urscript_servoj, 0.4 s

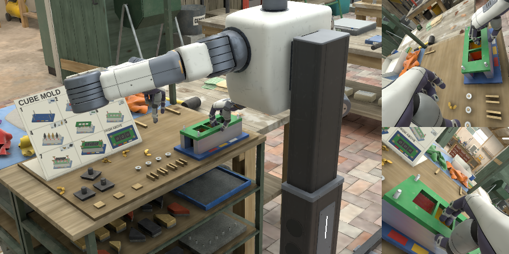R joints -3 29 -52 132 -27 -78 55, 373 -88 101, 24 -2 -97, 97 6 24, 25, tips 16 29 124, 23 68 126, 7 68 126, -10 43 56, -22 42 51. L joints 70 66 -87 129 67 -48 12, 420 155 209, 0 1 -100, -56 83 1, 43, tips 15 -8 125, 15 -88 125, 6 -43 75, -10 -40 66, -21 -39 60. Torso joints 818. Base. Camera -837 1092 861, 69 -59 -41, -67 -75 -4
servoj([-0.0443, 0.5080, -0.9088, 2.3103, -0.4665, -1.3670, 0.9560]) # right
rq_move(190) # right
set_thumb([0.016, 0.029, 0.124]) # right
set_index([0.023, 0.068, 0.126]) # right
set_middle([0.007, 0.068, 0.126]) # right
set_ring([-0.010, 0.043, 0.056]) # right
set_little([-0.022, 0.042, 0.051]) # right
servoj([1.2190, 1.1455, -1.5124, 2.2587, 1.1677, -0.8317, 0.2076]) # left
rq_move(140) # left
set_thumb([0.015, -0.008, 0.125]) # left
set_index([0.015, -0.088, 0.125]) # left
set_middle([0.006, -0.043, 0.075]) # left
set_ring([-0.010, -0.040, 0.066]) # left
set_little([-0.021, -0.039, 0.060]) # left
set_torso([0.818])
set_base([0.000, 0.000, 0.0000])

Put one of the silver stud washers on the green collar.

servoj([-0.0103, 0.8791, -0.6687, 2.4828, 0.0434, -1.2265, 0.8472]) # right
rq_move(162) # right
set_thumb([0.015, 0.022, 0.125]) # right
set_index([0.024, 0.071, 0.125]) # right
set_middle([0.006, 0.072, 0.125]) # right
set_ring([-0.010, 0.040, 0.062]) # right
set_little([-0.022, 0.039, 0.056]) # right
servoj([1.0324, 0.9018, -1.5627, 2.0417, 0.8449, -0.7438, 0.3811]) # left
rq_move(182) # left
set_thumb([0.015, -0.015, 0.125]) # left
set_index([0.015, -0.078, 0.126]) # left
set_little([-0.021, -0.039, 0.059]) # left
set_base([0.000, 0.000, -0.0001])
